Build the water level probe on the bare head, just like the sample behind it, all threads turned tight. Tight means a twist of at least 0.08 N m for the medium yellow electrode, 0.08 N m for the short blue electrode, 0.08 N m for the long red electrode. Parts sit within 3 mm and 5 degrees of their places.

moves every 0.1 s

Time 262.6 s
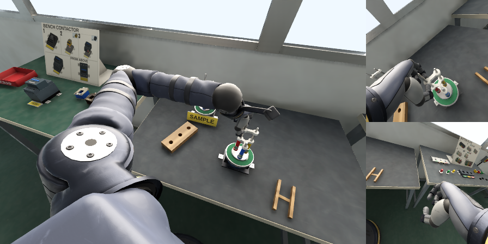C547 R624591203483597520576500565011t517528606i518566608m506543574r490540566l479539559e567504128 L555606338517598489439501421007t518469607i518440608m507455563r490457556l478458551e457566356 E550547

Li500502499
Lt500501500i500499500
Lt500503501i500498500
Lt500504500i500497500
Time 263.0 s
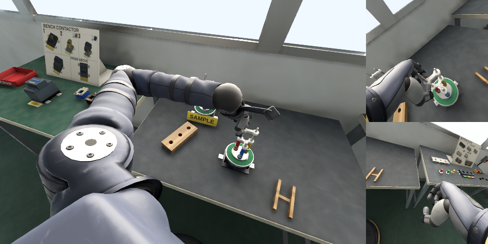C547 R624591203483597520576500565011t517528606i518566608m506543574r490540566l479539559e567504128 L555606338517598489439501421009t518470607i518438608m507455563r490457556l478458551e457566356 E550547

Lt500505501i500496500
Lt499506499i499492500m500501505r500502504l500502504
Lt499504499m500502507r500501503l500501503
Li499495499m500502508r500502507l501502506
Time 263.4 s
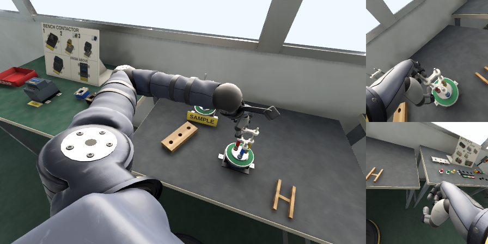C547 R624591203483597520576500565011t517528606i518566608m506543574r490540566l479539559e567504128 L555606338517598489439501421018t517477607i517431608m507457567r490458559l478460553e457566356 E550547

Lm500500506r500500504l501500503
Lm500499504r500500504l500500503
Lr500500502l500500502
Lr500500502
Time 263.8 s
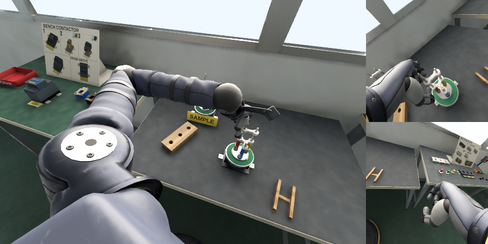C547 R624591203483597520576500565011t517528606i518566608m506543574r490540566l479539559e567504128 L555606338517598489439501421019t517477606i517429607m507456574r490459564l478460558e457566356 E550547

Lm500500501
Lr500500501l501500501
Lt499504500i499496500r500501501
L497499502t498511506i498488508
L493497505t498513510i498487510r500501501l500501501
L487493509i499491508
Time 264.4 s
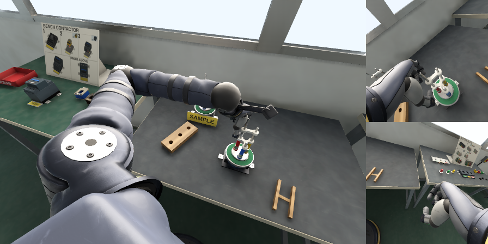C547 R624591203483597520576500565011t517528606i518566608m506543574r490540566l479539559e567504128 L554605339517598489439501421034t515487612i515418615m507456574r490460566l479460559e455566356 E550547

L482490513t498504505i500496504
L476486517t499502502
L473481520t500501501
L470477522
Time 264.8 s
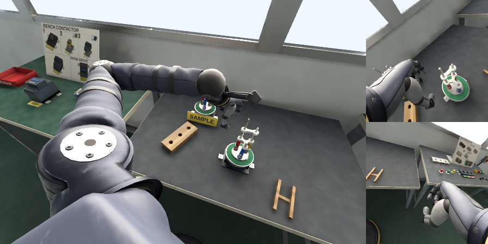C547 R624591203483597520576500565011t517528606i518566608m506543574r490540566l479539559e567504128 L544599346517598489439501421041t514491617i515414619m507456574r490460566l479461560e442561354 E550547

L469476523t501500500
L470476522
L472478521
L479483516
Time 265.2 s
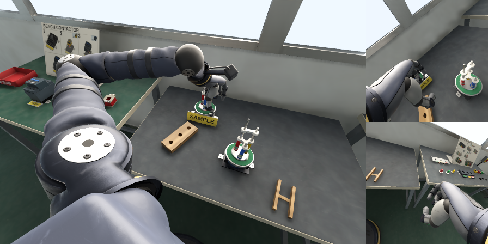C547 R624591203483597520576500565011t517528606i518566608m506543574r490540566l479539559e567504128 L531589356517598489439501421041t515491617i515414619m507456574r490460566l479461560e427554347 E550547

L487489510
L494495505
hold
hold
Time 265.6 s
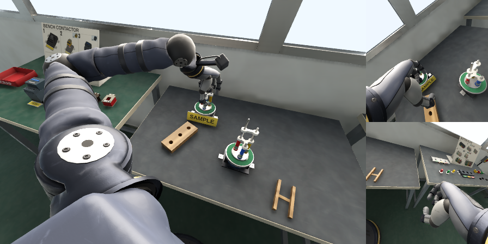C547 R624591203483597520576500565011t517528606i518566608m506543574r490540566l479539559e567504128 L527586359517598489439501421041t515491617i515414619m507456574r490460566l479461560e424553345 E550547

hold
L500500500
hold
hold
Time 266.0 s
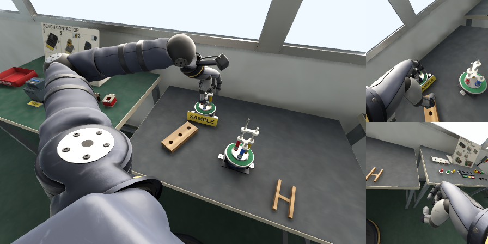C547 R624591203483597520576500565011t517528606i518566608m506543574r490540566l479539559e567504128 L527586359517598489439501421041t515491617i515414619m507456574r490460566l479461560e424553345 E550547

hold
hold
hold
hold
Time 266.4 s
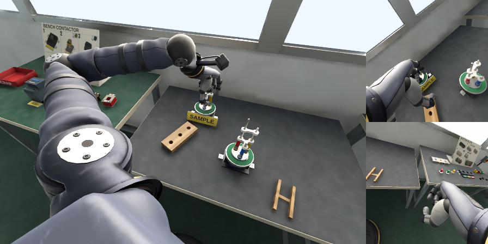C547 R624591203483597520576500565011t517528606i518566608m506543574r490540566l479539559e567504128 L527586359517598489439501421041t515491617i515414619m507456574r490460566l479461560e424553345 E550547

done
